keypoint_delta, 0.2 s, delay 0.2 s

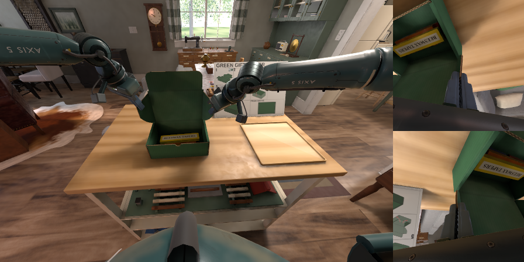R 64 273 455, -35 78 52, -79 4 -61, 2. L -213 242 439, 16 92 36, -87 -4 49, 2. Base. Camera 1283, 0 64 77, 100 0 0

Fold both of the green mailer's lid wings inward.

R441513461561487531562486552 L544513469465489519461488539
